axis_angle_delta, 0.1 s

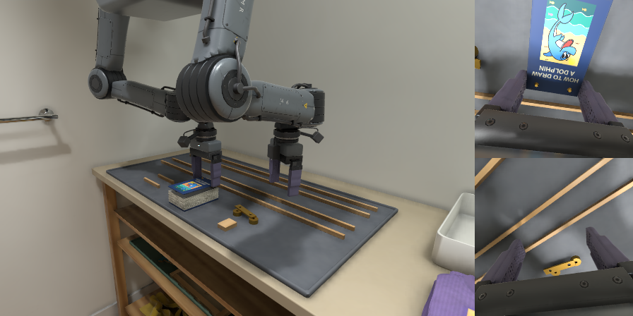R 229 -210 85, -1 0 -100, -42 -91 0, 94. L 136 9 67, 0 0 -100, 1 100 0, 79. Base. Camera -378 -634 372, 68 68 -28, 71 -71 1

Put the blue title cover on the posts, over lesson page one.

right position: 0.0 0.0 0.0
left position: 0.0 0.0 -0.6; gripper: 7.1
base: 0.0 0.0 0.0
